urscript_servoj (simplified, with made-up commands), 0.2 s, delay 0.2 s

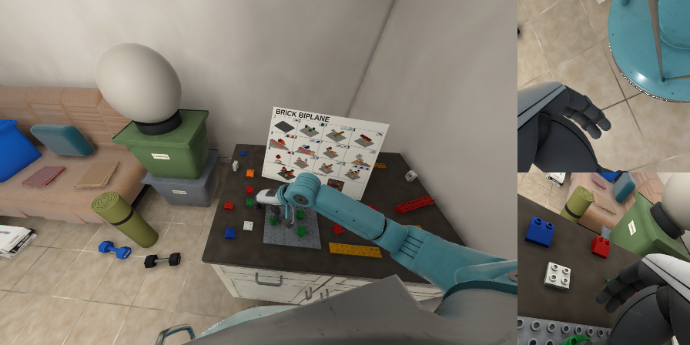R joints 22 35 -42 113 35 -67 8, 408 -126 949, -1 -1 -100, 76 65 -2, 48, tips 15 16 124, 21 79 125, 4 79 126. L joints -16 6 -7 28 0 -16 7, -76 280 557, -69 6 -72, -73 -3 69, 52, tips 15 -13 124, 21 -80 125, 4 -80 125. Torso joints 444. Base. Head -14 47. Camera 106 -19 1500, 66 -17 -73, -25 -97 0
right: servoj([0.3897, 0.6070, -0.7267, 1.9802, 0.6105, -1.1634, 0.1446])
right: rq_move(128)
right: set_thumb([0.015, 0.016, 0.124])
right: set_index([0.021, 0.079, 0.125])
right: set_middle([0.004, 0.079, 0.126])
left: servoj([-0.2820, 0.0975, -0.1180, 0.4894, 0.0020, -0.2745, 0.1200])
left: rq_move(117)
left: set_thumb([0.015, -0.013, 0.124])
left: set_index([0.021, -0.080, 0.125])
left: set_middle([0.004, -0.080, 0.125])
set_torso([0.444])
set_base([0.000, 0.000, 0.0000])
set_head([-0.2499, 0.8178])

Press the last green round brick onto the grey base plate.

right: servoj([0.4039, 0.6184, -0.7139, 2.0231, 0.6276, -1.1997, 0.1616])
right: rq_move(118)
right: set_thumb([0.015, 0.013, 0.125])
right: set_index([0.021, 0.080, 0.125])
right: set_middle([0.004, 0.080, 0.126])
left: servoj([-0.2850, 0.0981, -0.1178, 0.4962, 0.0020, -0.2785, 0.1202])
left: set_middle([0.004, -0.081, 0.125])
set_base([0.000, 0.000, -0.0001])
